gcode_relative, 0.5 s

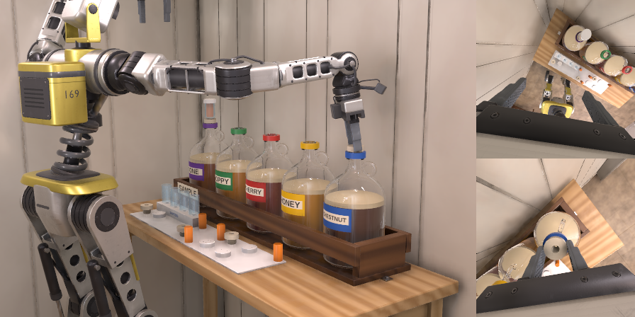R 359 -687 327, 12 -12 -99, -72 -69 0, 42. L 427 122 671, 0 0 -100, 0 -100 0, 110. Base. Camera -1051 -1481 589, 75 63 -18, 64 -77 -1

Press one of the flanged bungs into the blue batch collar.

T1 G91 G1 X0.3 Y-0.3 Z0.6 A0.2 B-0.1 C0.5 S55.7
